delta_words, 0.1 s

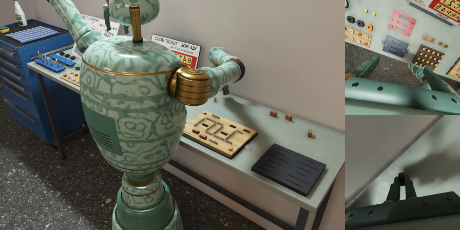R 254 760 1423, 26 96 10, 34 1 -94, 13. L -295 458 1538, 0 100 0, 84 0 -54, 110. Base. Camera 1692, -2 54 84, 100 3 0

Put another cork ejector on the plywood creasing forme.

R left 14 up 18 near 29 cw 5 close 13 L right 0 B500500500
